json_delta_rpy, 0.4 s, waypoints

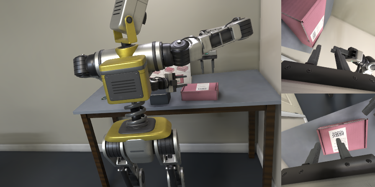R 409 -368 179, -8 1 -100, 18 98 0, 45. L 380 -226 145, 50 -85 -16, 24 -4 97, 40. Base. Camera -873 -228 571, 91 21 -35, 15 -97 -17

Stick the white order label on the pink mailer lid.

{"right": {"position": {"x": -5.2, "y": -11.7, "z": 17.2}, "rotation": {"roll": -0.1, "pitch": 0.3, "yaw": 0.1}}, "left": {"position": {"x": -0.1, "y": 0.0, "z": 0.1}, "rotation": {"roll": 0.1, "pitch": 0.0, "yaw": 0.1}}, "base": {"forward": 0.1, "left": -0.1, "turn_left": 0.0}}
